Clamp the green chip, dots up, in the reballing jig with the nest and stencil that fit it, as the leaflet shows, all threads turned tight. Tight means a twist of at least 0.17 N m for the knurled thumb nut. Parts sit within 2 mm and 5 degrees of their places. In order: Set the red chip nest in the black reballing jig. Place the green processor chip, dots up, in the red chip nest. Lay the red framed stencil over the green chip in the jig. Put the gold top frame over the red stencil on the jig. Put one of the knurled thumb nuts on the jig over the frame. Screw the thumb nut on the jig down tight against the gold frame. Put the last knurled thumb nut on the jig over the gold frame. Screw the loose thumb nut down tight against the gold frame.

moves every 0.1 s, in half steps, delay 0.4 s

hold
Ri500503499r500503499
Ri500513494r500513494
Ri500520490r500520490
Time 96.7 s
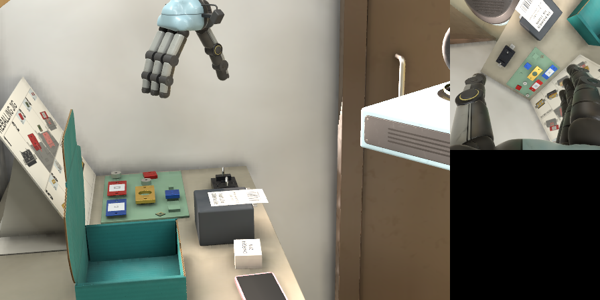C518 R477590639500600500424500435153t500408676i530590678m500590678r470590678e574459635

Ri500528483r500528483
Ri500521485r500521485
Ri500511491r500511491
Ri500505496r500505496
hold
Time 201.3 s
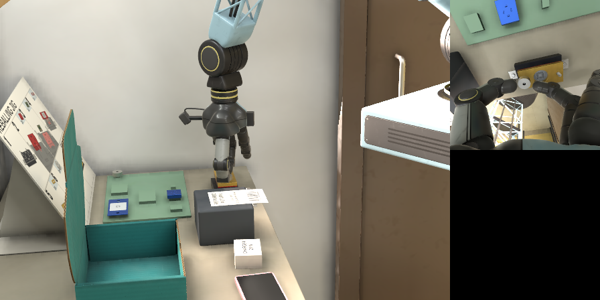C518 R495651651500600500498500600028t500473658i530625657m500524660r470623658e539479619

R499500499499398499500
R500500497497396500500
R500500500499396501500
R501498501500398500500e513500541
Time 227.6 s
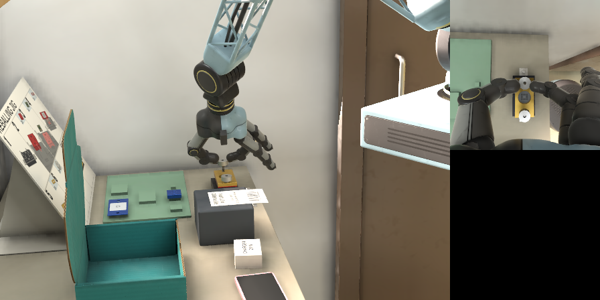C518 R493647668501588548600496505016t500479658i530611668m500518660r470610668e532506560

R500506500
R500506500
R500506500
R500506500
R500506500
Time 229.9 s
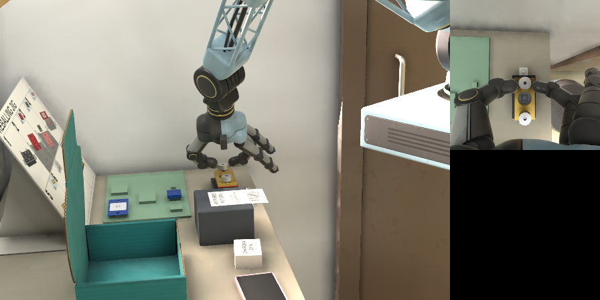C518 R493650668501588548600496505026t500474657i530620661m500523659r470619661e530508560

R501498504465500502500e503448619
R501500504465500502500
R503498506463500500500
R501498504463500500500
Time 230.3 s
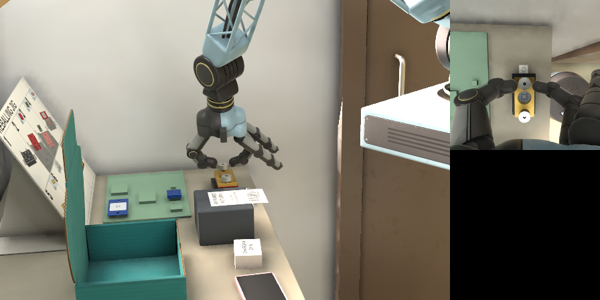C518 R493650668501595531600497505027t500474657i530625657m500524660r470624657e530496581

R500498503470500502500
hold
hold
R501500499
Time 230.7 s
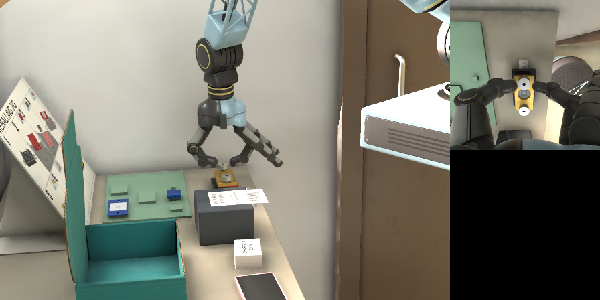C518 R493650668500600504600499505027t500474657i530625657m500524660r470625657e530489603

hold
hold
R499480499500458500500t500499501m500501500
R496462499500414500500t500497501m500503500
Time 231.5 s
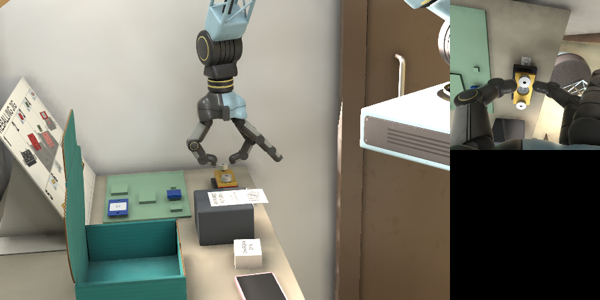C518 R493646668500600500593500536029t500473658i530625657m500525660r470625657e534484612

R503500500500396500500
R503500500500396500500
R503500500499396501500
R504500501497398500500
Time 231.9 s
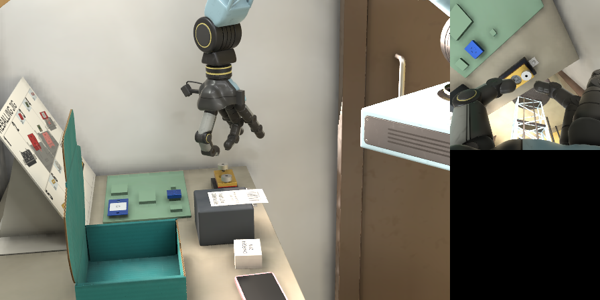C518 R493641668500600500531500595032t500471658i530625657m500527660r470625657e542477621

R503500503499398499500
R501500501500398500500
R503500500500396500500
R503498503499396501500
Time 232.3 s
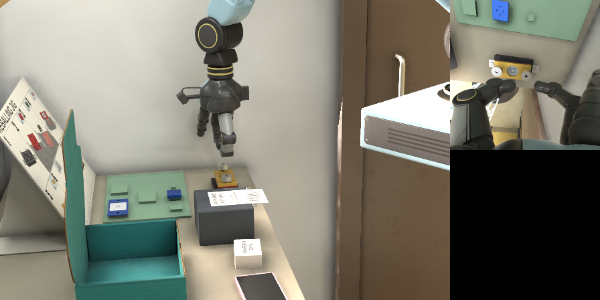C518 R493641668500600500463500593032t500471658i530625657m500527660r470625657e546475632

R501500504499398501500
R501500504500398500500
R500500503500398500500
R499502501500398500500
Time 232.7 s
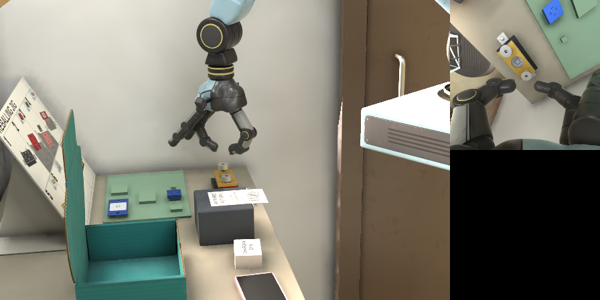C518 R494641668500600500408500540032t500471658i530625657m500527660r470625657e551474642

R499516501500396500500
R497532500500396500500
R494542497499398499500e489532551
R496542496500404500500e486532545
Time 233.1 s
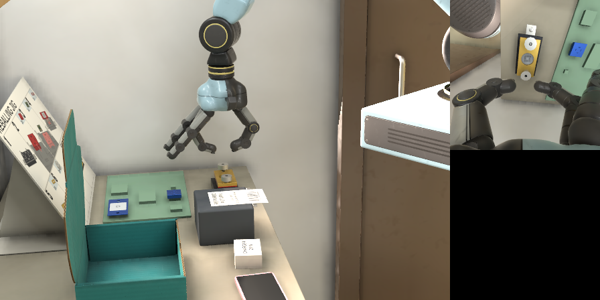C518 R494641669499600500407500464032t500471658i530625657m500527660r470625657e555475652

R499526496499440501500e493520530
R501508499499480501500e499506510
hold
hold
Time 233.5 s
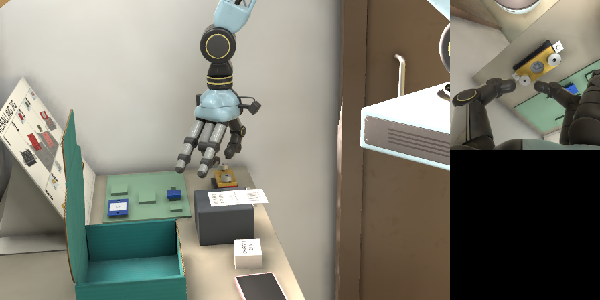C518 R493649668500600500458500409032t500471658i530625657m500527660r470625657e553481663

Rt500503500m500498500
Rt500506500m500494500
Rt500509500m500491500
Rt500510500
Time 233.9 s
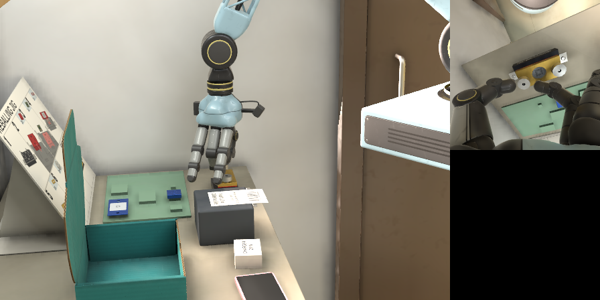C518 R493650668500600499467499406032t500471658i530625657m500527660r470625657e553482665

Rt500500499i500499500m500498498r500499501
Rt500499498i500497503m500498497r500495505
R500500497500508500500i500495504r500493506
R501500499500544500500t500503499i500492506m500496499
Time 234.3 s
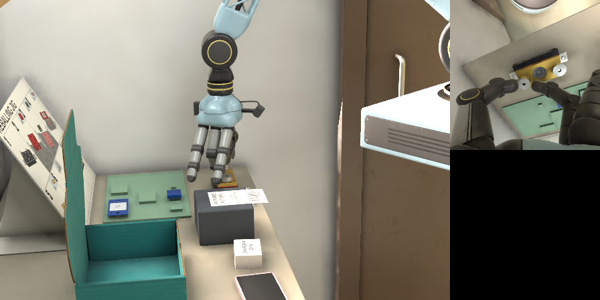C518 R493650668500600499466499406020t500477659i530625657m500520661r470625657e553482665

R500498500500586500500t500504499i500496504r500496503
R499498501501606499500i500501499r500496503
R499500501501608499500t500503499i500504497m500497499r500495503
R500500500500608500500t500504499i500502498m500496499r500495504
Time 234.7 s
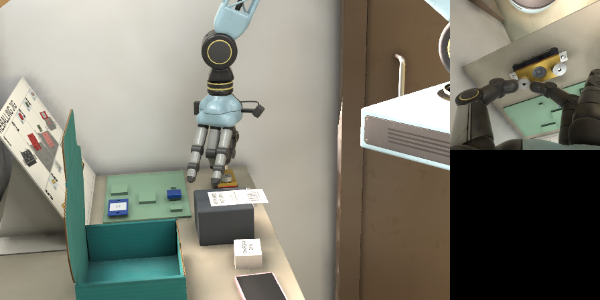C518 R493650668499600499454499411019t500476657i530617664m500518658r470619662e552482663

R501500501500608500500i500501499m500495499r500494504
R501500501500608500500t500505498i500499501m500494497r500493504
R500500503500608500500t500505498i500495504m500492497r500495503
R501502501500606500500t500506497i500494504m500491496r500494503
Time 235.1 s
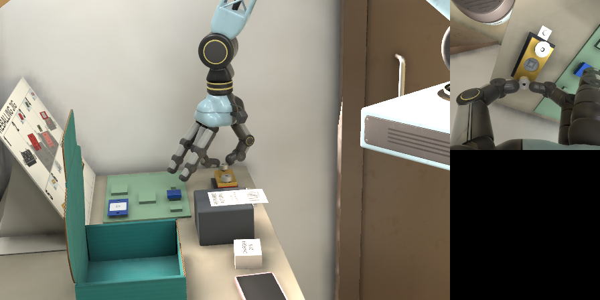C518 R493650668499600500404499472016t500478657i530616665m500517659r470614666e548480652

R501502501501606499500i500497502m500490496r500494503
R501502501501608499500t500507497i500498501m500490495r500493504
R501502501500608500500i500495503m500489495r500494503
R501502501500608500500i500494504r500494503
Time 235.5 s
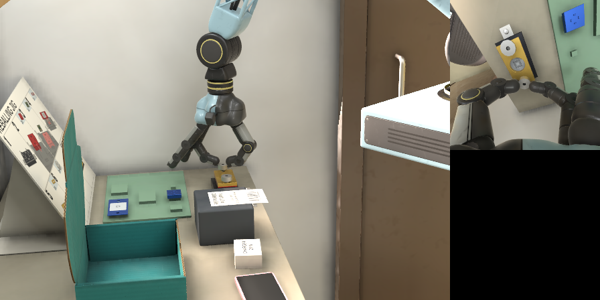C518 R493650668499600499419500559016t500478658i530611668m500517659r470605671e544480643

R501502501500608500500i500493504
R503502500501606499500
R503502500501606499500i500496502r500498501
R503502500501606499500i500496502r500498501
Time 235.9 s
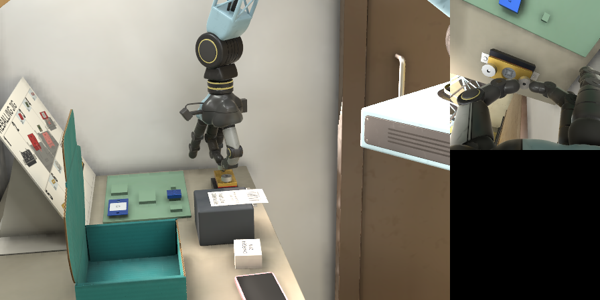C518 R493650669499600499488501599016t500478658i530606671m500517659r470598674e539481632

R503502500500604500500
R503502500500602500500i500496502
R503502500501602499500
R501502499501600499500
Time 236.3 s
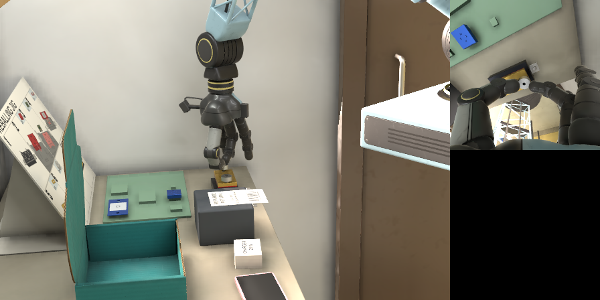C518 R493650669500600500563501577016t500478658i530601674m500517659r470596676e535484621

R501502499500598500500t500508496i500498501e477528444
R501502499500596500500
R500502500501596499500
R500502500500594497500
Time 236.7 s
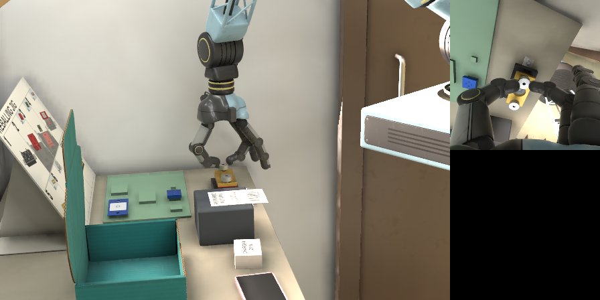C518 R493650668499600500598501521016t500478658i530598675m500517659r470595676e531488610

R500502500500590500500
R500502500500586500500
R500502500500556500500
hold
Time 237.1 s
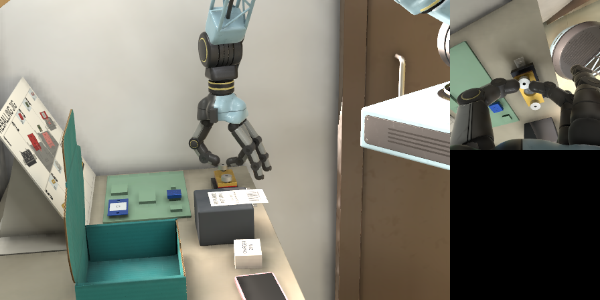C518 R493650668500600500587500451016t500478658i530597676m500517660r470595676e527494598

R500502500500502500500
hold
hold
Rt500506497i500499500m500491495
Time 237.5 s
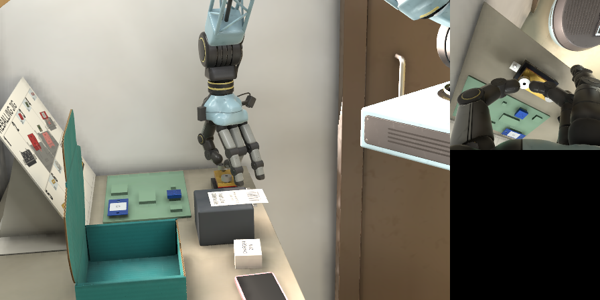C518 R493650668499600500559500419016t500479658i530597676m500517660r470595676e525497593

Rt500502499m500496498
Rt500499500i500501500m500500501
Ri500501500m500501500
Rt500498500
Rm500502500
Rt500496500m500504500
Rt500494500i500508496m500508500r500508496
Ri500515491r500516491
Ri500516490m500505501r500517490
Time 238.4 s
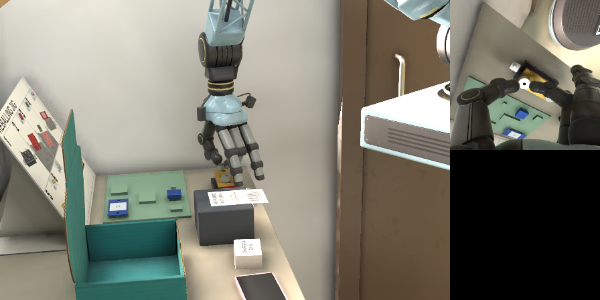C518 R493650668500600500559500420019t500477658i530597676m500519659r470595676e525498593

Ri500514491r500516490
Ri500514490r500512492
R501496501500496500500i500510492r500510493
R500482503500462500500i500506494r500507494
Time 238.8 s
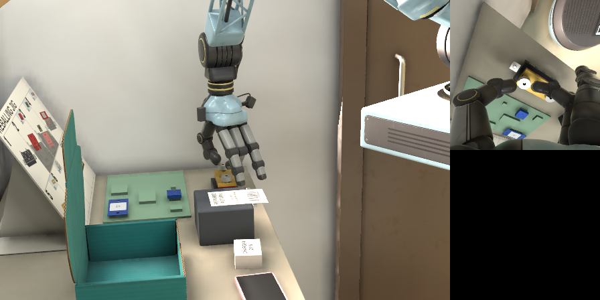C518 R493650668500600500559500420031t500472658i530611667m500526660r470611667e525498593

R497466503500424500500i500504496e526462523
R497460503500402500500i500504496e533454530
R494462500500396500500i500503497
R496476499500398500500i500503497r500501499
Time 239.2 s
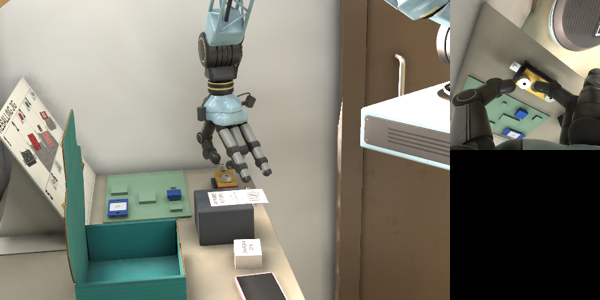C518 R493649668500600500568500427032t500471658i530621660m500526660r470622659e526496595

R500490500500400500500
R501498499500402500500i500503497
R500500497500402500500i500503497
R503500497500400500500i500503497
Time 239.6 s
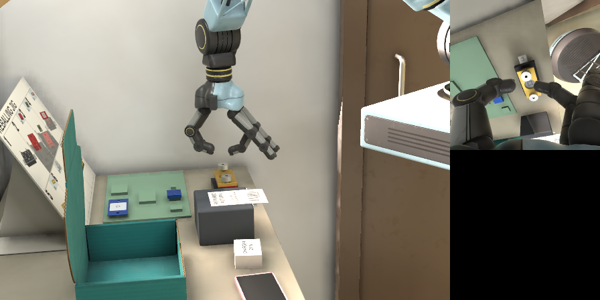C518 R492641668500600500600500493032t500471658i530620661m500526660r470624657e533486602

R503498497500398500500i500507494
R504498499500398500500
R504498499500398500500i500508493e520486545
R503500500499396499500i500503497
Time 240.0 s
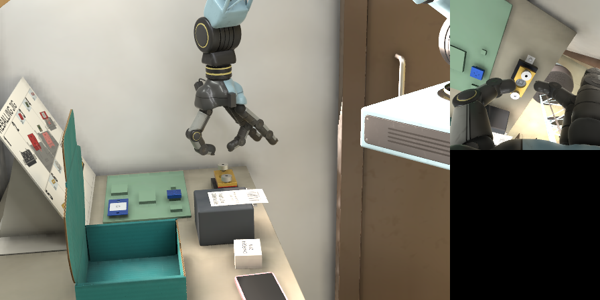C518 R492641668500600500571500571032t500471658i530617663m500526660r470625657e538480613

R503500500499396499500
R501500501499396501500
R504500501499396501500
R504500501500398500500
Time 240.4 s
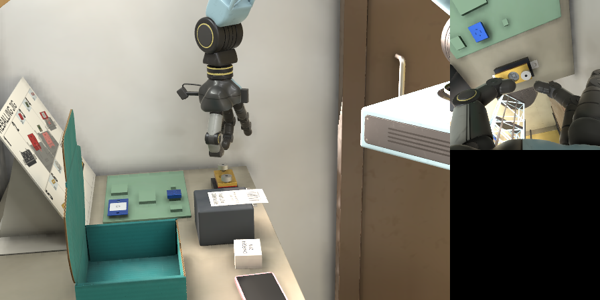C518 R493641667500600500500500600032t500471658i530625657m500526660r470625657e542477623

R501498501500398500500
R501498501500398500500
R501500504499396499500
R501500504499396499500
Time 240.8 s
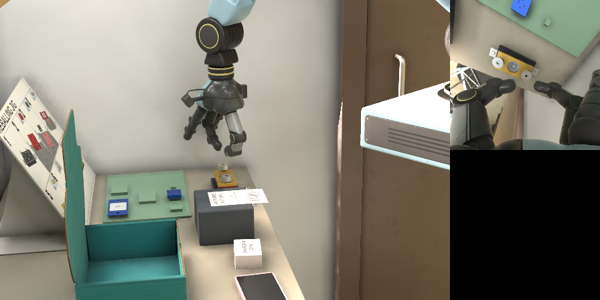C518 R493641668500600500429499571032t500471658i530625657m500526660r470625657e547475634

R501500504499398501500e519502547
R500510503499398501500
R497524500500396500500
R496538499500396500500
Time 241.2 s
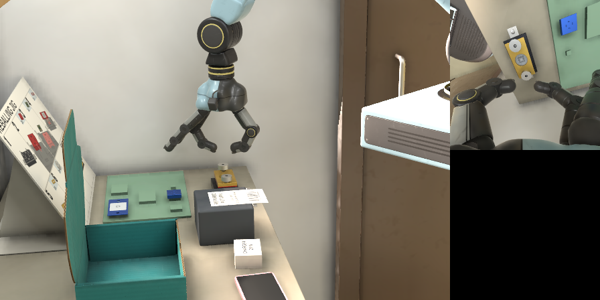C518 R494641668500600500400500499032t500471658i530625657m500526660r470625657e551474644

R496544496500398500500
R497534497500424500500
R499514499499466501500
hold
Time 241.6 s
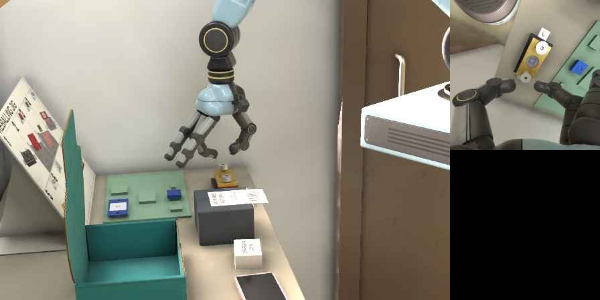C518 R493646668500600500423500436032t500471658i530625657m500526660r470625657e552478655

R503498500500502500500
hold
Rm500499500
Rt500504500m500496500
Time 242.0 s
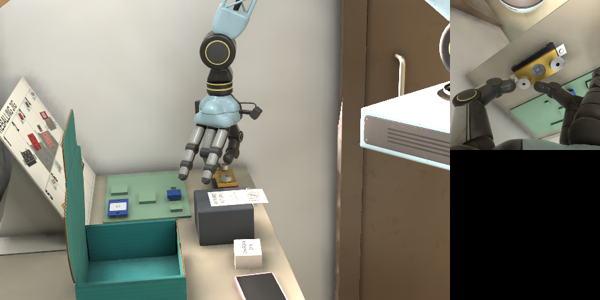C518 R493650668499600500450499413032t500471658i530625657m500526660r470625657e551481660

Rt500507500m500492500
Rt500510500m500490500
Rt500509500m500495500
Rt500497500m500495500
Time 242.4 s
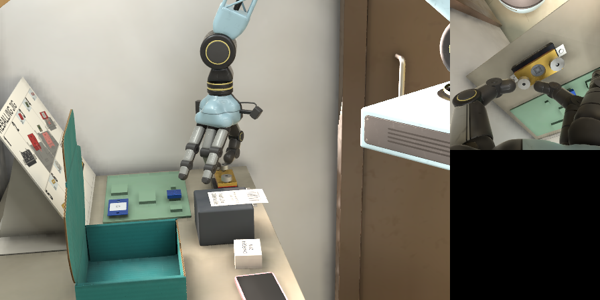C518 R493650668500600500449500414031t500472658i530625657m500525660r470625657e551481660

Rt500499498i500498502m500495497r500498502
Ri500494505m500494496r500495505
Rt500503498i500493506m500494497r500494505
R501500501500528500500i500493506r500493506
